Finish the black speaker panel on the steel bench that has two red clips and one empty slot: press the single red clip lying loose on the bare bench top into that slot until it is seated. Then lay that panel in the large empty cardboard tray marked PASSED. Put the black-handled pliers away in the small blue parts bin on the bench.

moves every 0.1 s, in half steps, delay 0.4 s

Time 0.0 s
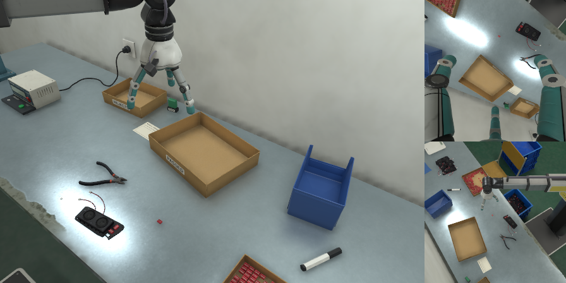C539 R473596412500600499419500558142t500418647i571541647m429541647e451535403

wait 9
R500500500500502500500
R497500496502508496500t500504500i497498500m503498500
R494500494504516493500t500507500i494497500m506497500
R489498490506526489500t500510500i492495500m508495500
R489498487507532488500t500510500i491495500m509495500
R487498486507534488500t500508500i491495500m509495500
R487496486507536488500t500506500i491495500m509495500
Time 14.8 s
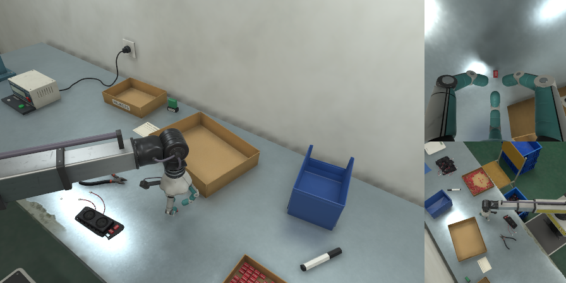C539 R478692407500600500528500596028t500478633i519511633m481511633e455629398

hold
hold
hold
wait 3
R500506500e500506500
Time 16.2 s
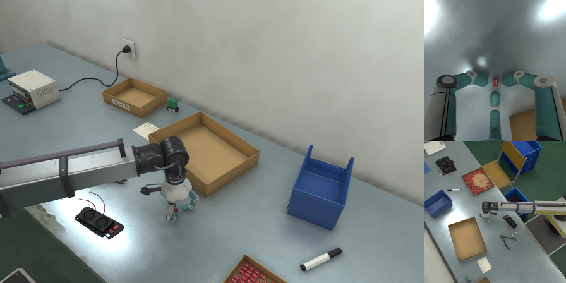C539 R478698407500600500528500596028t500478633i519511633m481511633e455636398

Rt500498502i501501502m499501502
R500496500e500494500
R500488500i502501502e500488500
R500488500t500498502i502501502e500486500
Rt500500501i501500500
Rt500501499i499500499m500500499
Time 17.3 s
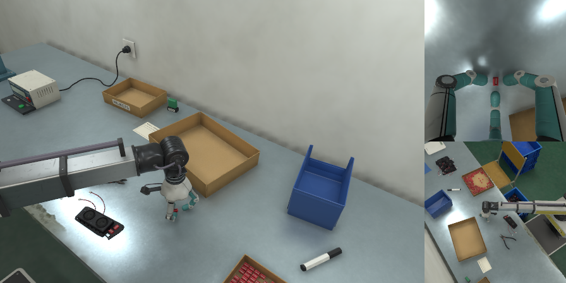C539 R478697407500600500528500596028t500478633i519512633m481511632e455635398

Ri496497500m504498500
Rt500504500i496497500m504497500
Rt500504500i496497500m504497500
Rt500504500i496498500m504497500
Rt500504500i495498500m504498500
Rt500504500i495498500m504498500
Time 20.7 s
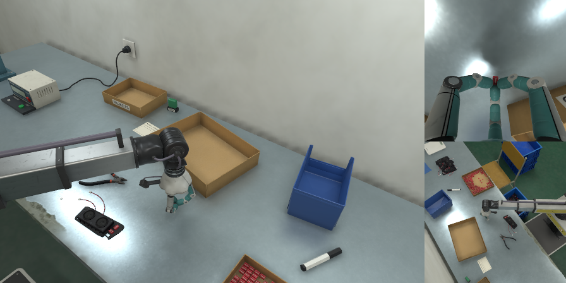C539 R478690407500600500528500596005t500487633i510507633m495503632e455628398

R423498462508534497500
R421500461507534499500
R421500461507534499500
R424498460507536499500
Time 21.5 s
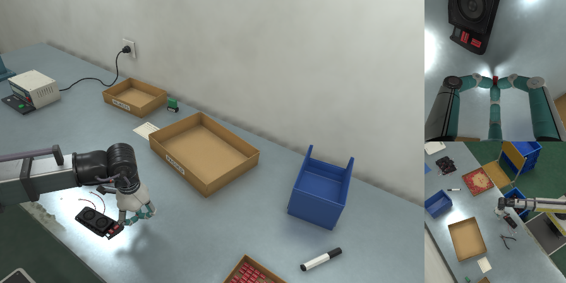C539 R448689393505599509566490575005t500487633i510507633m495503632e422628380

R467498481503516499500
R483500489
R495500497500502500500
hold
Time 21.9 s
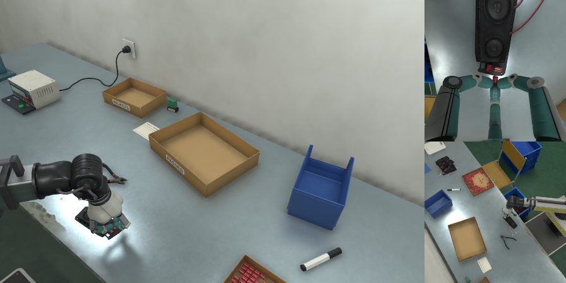C539 R435689386508599513580486558005t500487633i510507633m495503632e405628370

R500500500
hold
hold
hold
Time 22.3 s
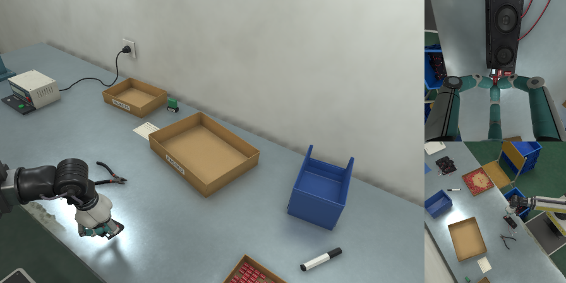C539 R429689382510599514585484550005t500487633i510507633m495503632e399628367

hold
hold
R502500501500496500500
R504500502500494500500
hold
R502500501500498500500
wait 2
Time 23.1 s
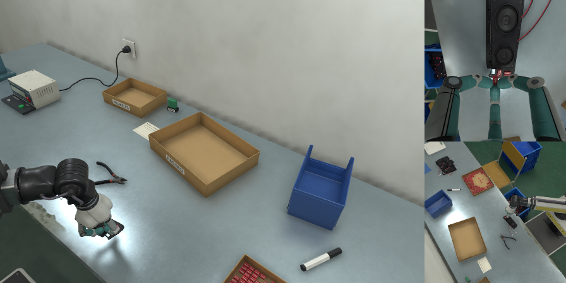C539 R429689382510599514585484551005t500487633i510507633m495503632e400628367

hold
R500510500e498510499
R500526500e498526499
R500536500e498538499
R500536500e498536499
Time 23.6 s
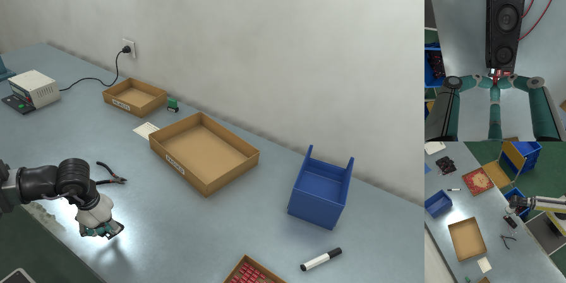C539 R430689382510599514583484553005t500487633i510507633m495503632e400628367

R500524500e498524499
hold
hold
hold
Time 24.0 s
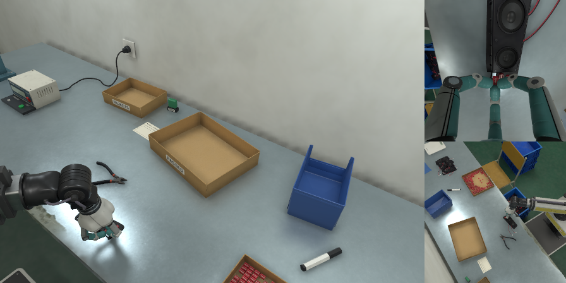C539 R430693382510599514583484553005t500487633i510507633m495503632e400633367

hold
Ri497495497m501500499
Rt500501499i499498499m501500500
Rt500499500i501500500m499500500
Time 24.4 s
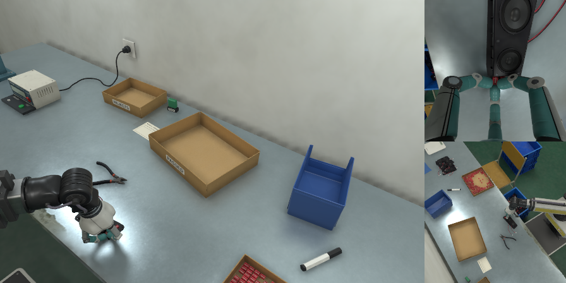C539 R430696382510599514583484553005t500486633i510507633m495503632e400636367

hold
Rt500499500i501501500m498501500
Rt500498500i502501500m496503500
Rt500496500i504502500m492505501
Rt500497500m493505501
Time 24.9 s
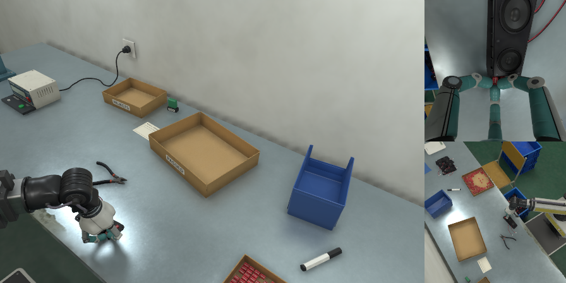C539 R430696382510599514583484553005t500486633i510507633m494503632e400636367

Rt500499500
hold
Ri501500500
Rm499500500
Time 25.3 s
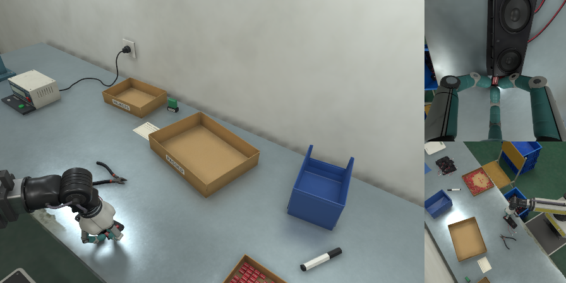C539 R430696382510599514583484553014t500483633i513508633m489506632e400636367

R500498500501500498500
R501498498504500497500
R501498498507500499500
R500498496511500501500
R497496492510500503500
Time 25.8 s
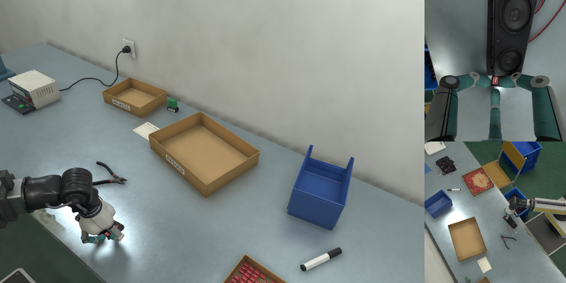C539 R430696382510599514583484553018t500483633i515509633m486508633e400636367

R497496489507500504500
R496498491504500505500
R496500491503498504500
R497500494
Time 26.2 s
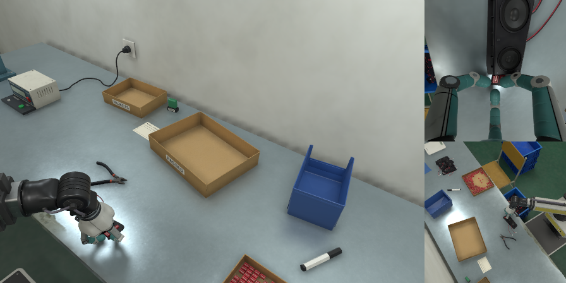C539 R430696382510598520583481552018t500483633i515509633m485508633e400636365

R499500497502500501500
hold
hold
hold
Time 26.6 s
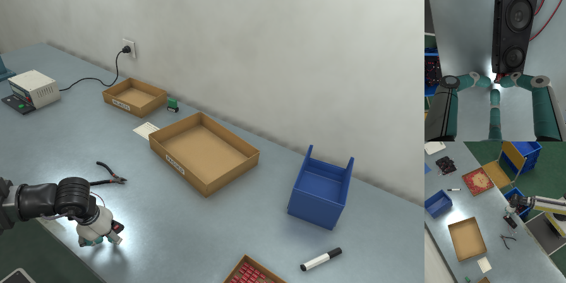C539 R429695380507597523584482552018t500483633i515509633m485508633e401636361

R500502500496500500500
R499506497489500499500
R499506497486500497500
R499504497488500496500
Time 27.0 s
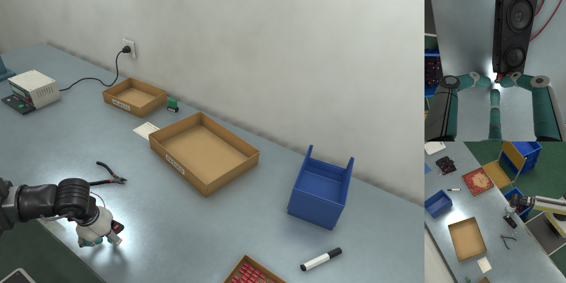C539 R429695380507597523584482552018t500483633i515509633m485508633e401636361

R500502500492500498500
R498502499493500501500
R498502499495500502500
R498500499495500502500
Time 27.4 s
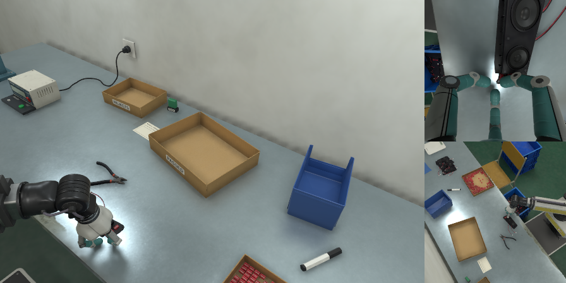C539 R429696379508598516583484553018t500483633i515509633m485508633e400636363

R500502500495500504500
R500502500495500504500i501499501
R500502500495500504500
R500500500500500500500
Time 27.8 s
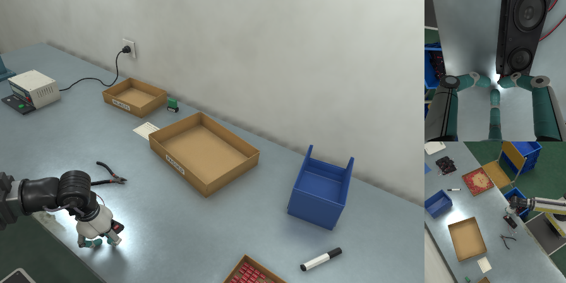C539 R429697379508599512583487553018t500483633i514509632m485508633e400636366

Ri502499503
hold
hold
Ri503500504
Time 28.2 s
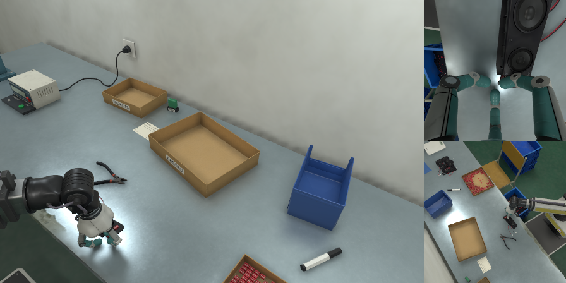C539 R428697379505599509584491554017t500483633i514509631m485508633e401636367

hold
R500496500496500503500
R500484500e503482506
R500468500i504500504e501468503
R498458499i501500501e498458499
R500462500i499500498e498462499
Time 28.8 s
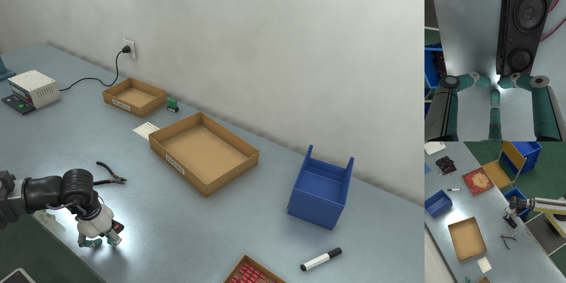C539 R428697379506599510584489554017t500483633i514508631m485508633e401636367

R500476500e500476500
hold
Ri499500499
hold
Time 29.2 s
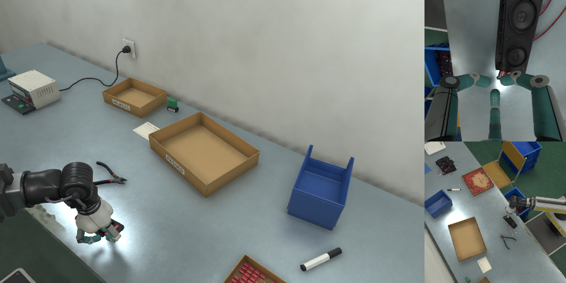C539 R428691379505600508584491554019t500483633i517508635m485508633e402630367

hold
hold
hold
hold
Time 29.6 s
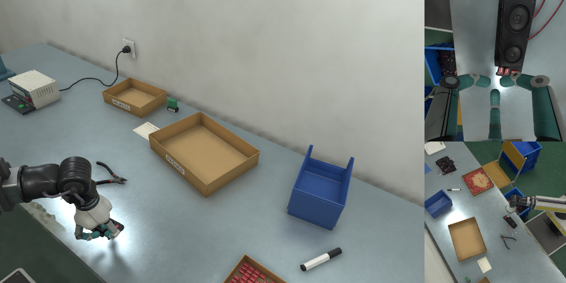C539 R428688379505600508584491554018t500483633i515508633m485508633e402627367

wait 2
R494500508499510502500t500499500i501501500m499501500
R487500516496522503500t500496500i504503500m496503500
R484500521496526503500t500492500i507504500m493504500
R483500520498526504500t500490500i509505500m491505500
R483500520498528504500t500489500i510506500m490506500
R482500522498528504500t500489504i510506504m490506504
R481500524497528505500t500489508i510506508m490506508
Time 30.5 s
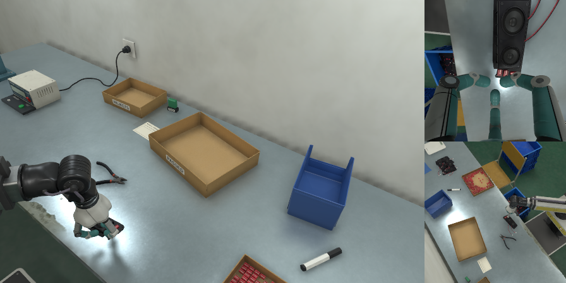C539 R427688380505600507588493547021t500481633i516509633m484509633e401627369

R482500522497528505500t500490511i510506512m491505511
R481500524496526503500t500490509i510506510m490506509
R479500523496526503500t500490506i509505506m491505506
R483500520498524504500t500490502i509505502m491505502
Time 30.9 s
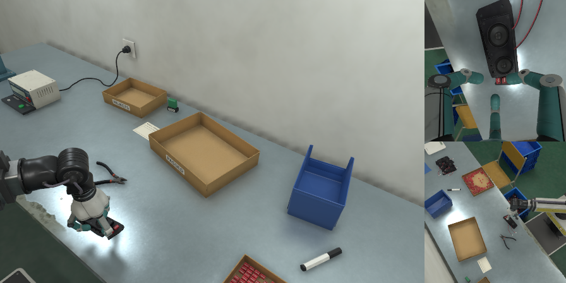C539 R423688385504600504596495529047t500468634i527516633m473516634e398627374

R486500518498520504500t500489501i509505501m490505501
R490500511499512502500t500490500i509505500m491505500
hold
hold
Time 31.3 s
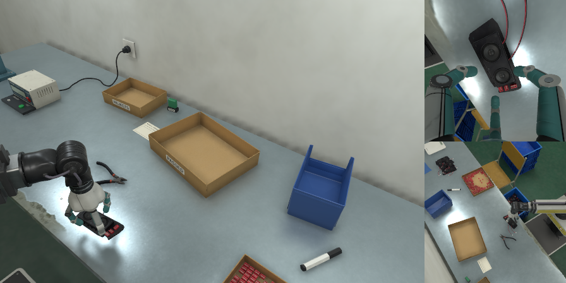C539 R419688390502600501600498509076t500454646i540523646m460523646e395627379

hold
R500504500
R500516500e503516499
R500528500e502528501
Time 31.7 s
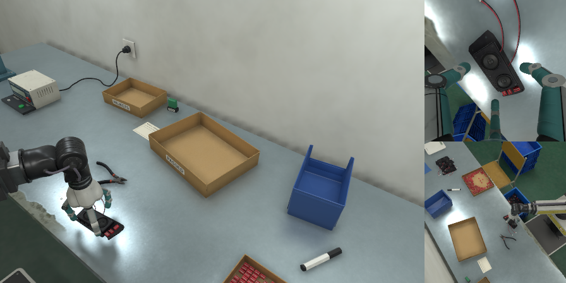C539 R417688392500600500600500499098t500443647i549528647m451528647e394627382

R500532500e502532501
R500520500e502522501
hold
hold
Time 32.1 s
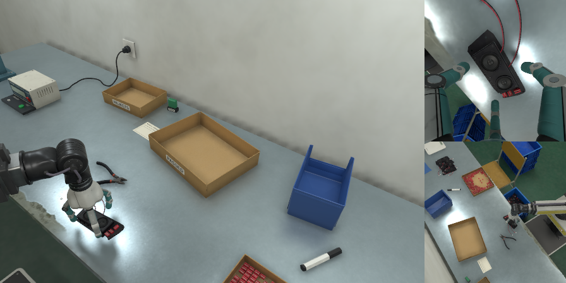C539 R417690392500600500600500499101t500441647i551529647m449529646e394628382

hold
hold
Rt500504500i498499500m502499500
Rt500507500i496498500m505497500
Rt500506500
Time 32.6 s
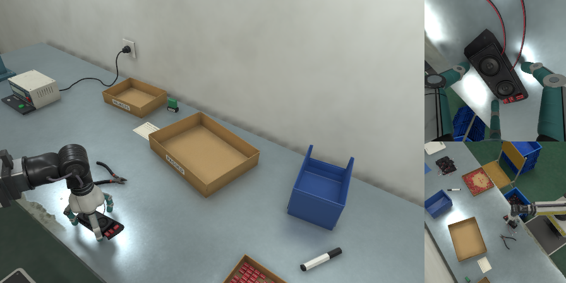C539 R417694392500600500600500499101t500441647i551529647m449529646e394633382

Rt500502500i496497500m505497500
Ri496497500m505498500
Rt500500499i496497500m505498500
Rt500501500i496498500m505498500
Rt500504500i495498500m504497500
Rt500505500i495498500m504497499
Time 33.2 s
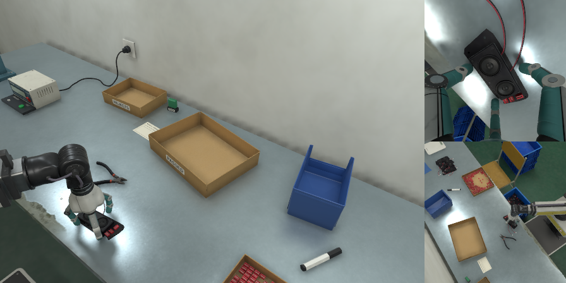C539 R417694392500600500600500499091t500447647i547527647m454526646e394633382

Rt500505500i496498500m504497498
Rt500505500i496497498m504498497
Rt500505499i496497496m505497494
Rt500505497i495497495m505498494
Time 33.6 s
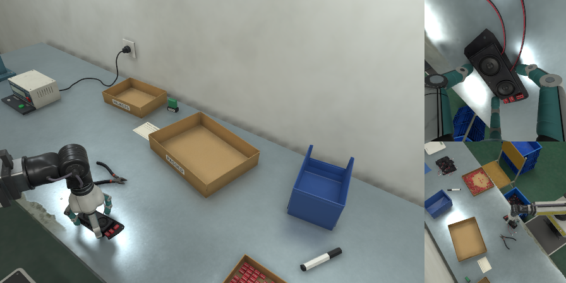C539 R417694392500600500600500499084t500448647i543525647m459524646e394633382

Rt500505495i495498494m504498494
Rt500500501i500500501m504498494
Rt500503500i495497499m504498499
Rt500508498i491494497m507496499
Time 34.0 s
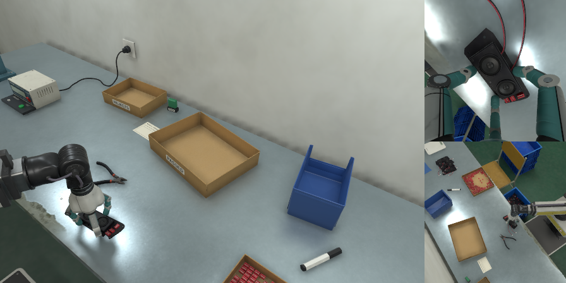C539 R417694392500600500600500499069t500455646i537521645m465520643e394633382

Rt500511495i487492494m509495498
Ri488493495
Rt500506498
Rm507500498
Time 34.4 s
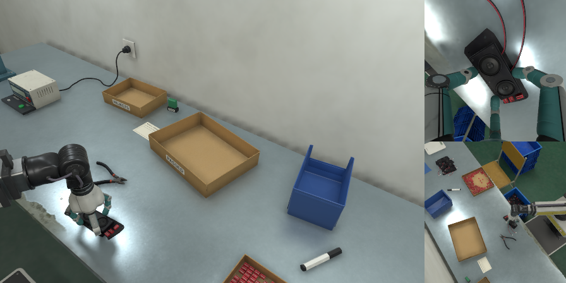C539 R417694392500600500600500499063t500458645i535521643m469517636e394633382

hold
hold
hold
hold
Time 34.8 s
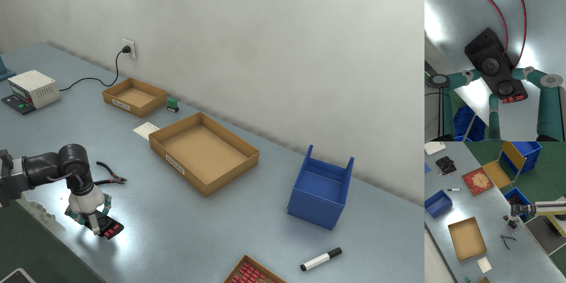C539 R417694392500600500600500499055t500464642i534520641m472513636e394633382

R500496500
R500486500e503486499
R500472500e503474499
R500460500e503462499
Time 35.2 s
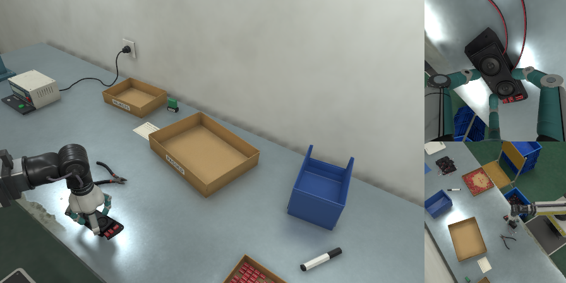C539 R417694392500600500600500499055t500464642i534520641m472513636e394633382

R500448500e502456501
R500442500i489491496m507502498e502454501
R500442500e502456501
R500442500e502456501
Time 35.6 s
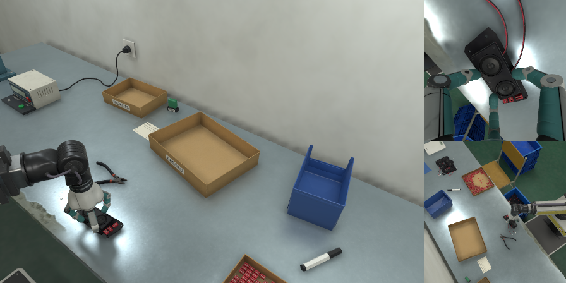C539 R417690392500600500600500499055t500464642i534520641m472513636e394630382

R500440500t500507496i486492493m508499495e502456501
R500442500e502456501
R500440500e502456501
R500442500t500507495i485491491m509499494e502456501
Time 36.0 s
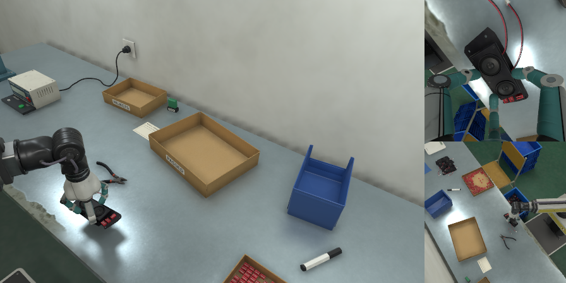C539 R417680392500600500600500499055t500464642i535520641m472513636e394620382

R500442500e502456501
R500444500e502456501
R500450500t500506496e502456501
R500464500e502464501
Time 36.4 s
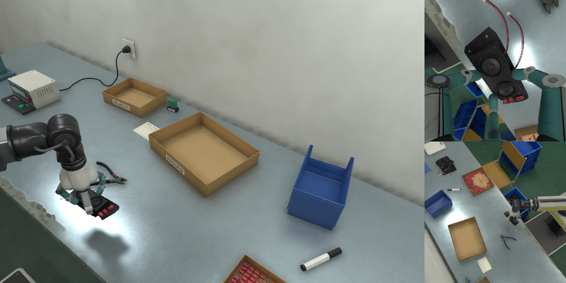C539 R417670392500600500600500499053t500466640i534521639m473511634e394610382

R500482500
Rt500506497i484490493
hold
hold
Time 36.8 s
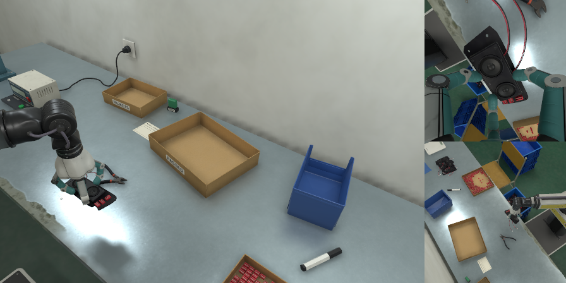C539 R417660392500600500600500499052t500467637i534521637m473510632e394600382

hold
hold
hold
hold
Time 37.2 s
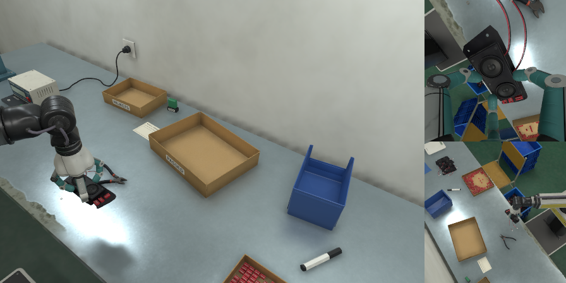C539 R417659392500600500600500499051t500467636i534521636m473509632e394597382

hold
hold
R518500517500502500500
R537500537
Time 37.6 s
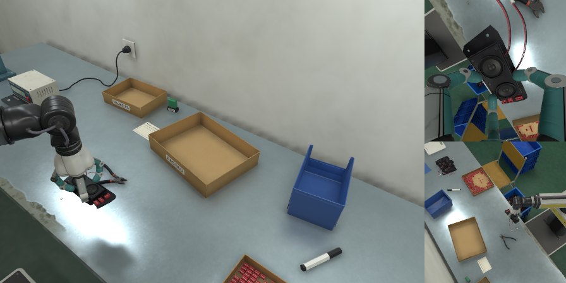C539 R417659392500600500600500499051t500467636i534521636m473509632e394598382

R554500556500504500500
R564500563500506500500
R570500569502506501500
R573500572502506501500
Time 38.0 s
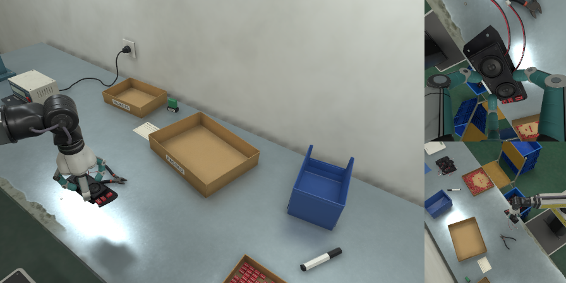C539 R418659393500600500600500499051t500467636i534521636m473509632e396597383

R573500572500506500500
R573500572500506500500
R572500574500506500500
R573500572501506498500
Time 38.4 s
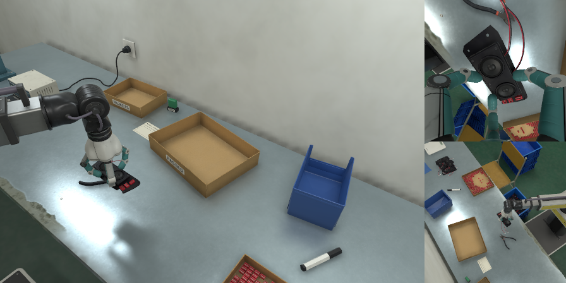C539 R433659408500600500600500495051t500467636i534521636m473509632e409597395

R573500572501506498500
R570500573500506500500
R572500574502506501500
R573500572503506499500
